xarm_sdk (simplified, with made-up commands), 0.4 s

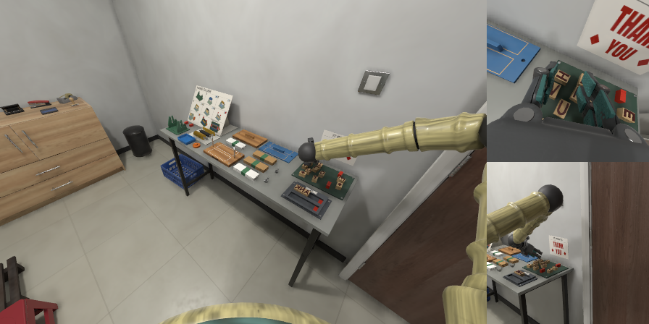R 884 -385 80, 66 -42 -62, -54 -84 -1, 46. Base. Camera 137 -2 640, 79 -2 -61, -2 -100 0
arm.set_servo_cartesian([883.7, -384.7, 80.1, -179.4, -51.6, -33.2])
arm.set_gripper_position(345)
base.move(0.0, 0.0, 0.0)

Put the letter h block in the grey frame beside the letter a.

arm.set_servo_cartesian([919.1, -398.5, 74.0, -179.3, -52.0, -46.1])
